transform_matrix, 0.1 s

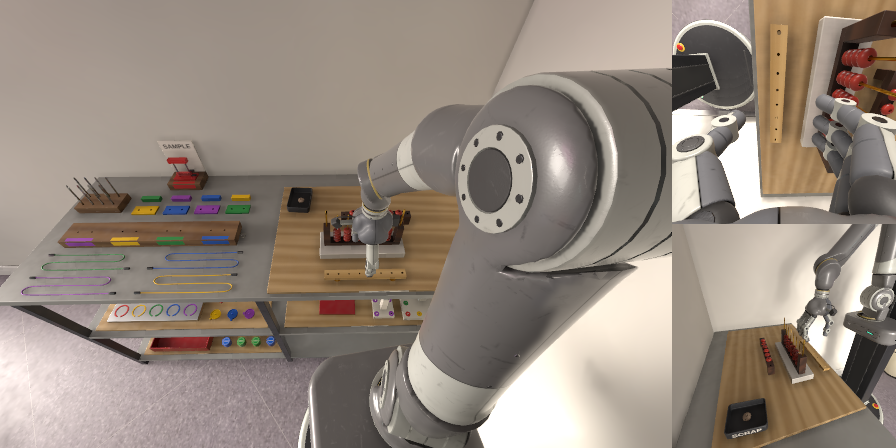R 433 -12 152, 5 -1 -100, 99 -13 5, 93, tips 0 -65 176, 30 50 178, 0 51 178, -30 54 178. Base. Camera 16 145 774, 65 -10 -76, -15 -99 0
matrix: 0.129 0.991 0.047 0.433 0.992 -0.129 -0.010 -0.012 -0.004 0.047 -0.999 0.152; gripper: 0.093; thumb: 0.000 -0.065 0.176; index: 0.030 0.050 0.178; middle: 0.000 0.051 0.178; ring: -0.030 0.054 0.178
base: 0.000 0.000 0.000

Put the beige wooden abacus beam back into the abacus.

matrix: 0.130 0.990 0.057 0.425 0.992 -0.129 -0.011 -0.012 -0.004 0.058 -0.998 0.113; gripper: 0.074; thumb: 0.000 -0.055 0.176; index: 0.030 0.038 0.178; middle: 0.000 0.039 0.178; ring: -0.030 0.043 0.178
